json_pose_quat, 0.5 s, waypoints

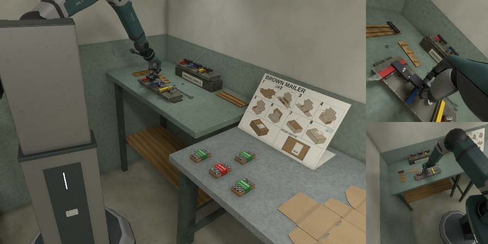R 394 -552 949, 8 0 -100, 41 -91 3, 9, tips 16 29 124, 16 61 125, 6 45 63. Base. Camera -1099 -54 1536, 79 -37 -50, -40 -92 4
{"arm": {"position": [0.394, -0.552, 0.949], "rotation": [0.007, 0.976, 0.213, 0.037], "gripper": 0.009, "thumb": [0.016, 0.029, 0.124], "index": [0.016, 0.061, 0.125], "middle": [0.006, 0.045, 0.063]}, "base": [0.000, 0.000, 0.000]}

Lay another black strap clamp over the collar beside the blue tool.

{"arm": {"position": [0.370, -0.571, 0.944], "rotation": [0.010, 0.980, 0.195, 0.035], "gripper": 0.000, "thumb": [0.018, 0.045, 0.120], "index": [0.018, 0.045, 0.120]}}
